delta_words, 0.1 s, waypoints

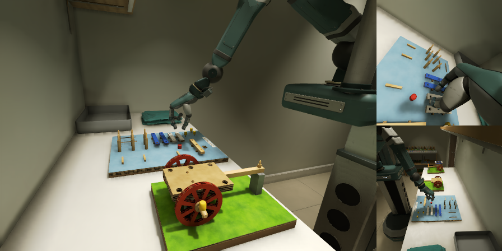R -26 227 701, 0 100 -1, -99 0 14, 9, tips 15 29 124, 15 62 125, 6 44 74. Base. Camera 326, 1 30 95, 100 -5 0

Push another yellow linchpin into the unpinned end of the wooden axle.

R right 7 down 2 away 33 tipaway 1 cw 3 close 3t500502500i500499500m500500500 B500500500
